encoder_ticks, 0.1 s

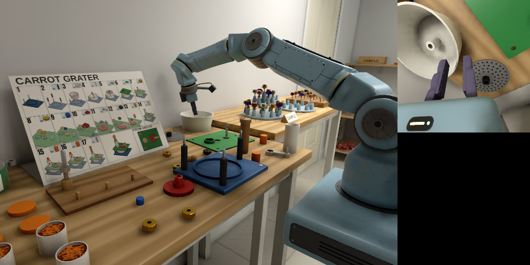R joints 15 64 27 48 -71 93 -67, 741 -125 99, -5 -30 -95, -77 62 -16, 25. Torso joints 508. Camera -3 691 328, 64 -72 -28, -75 -67 2
2221,2774,2358,2599,1242,3101,1288,25,508

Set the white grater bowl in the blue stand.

2235,2789,2358,2611,1246,3070,1303,25,508
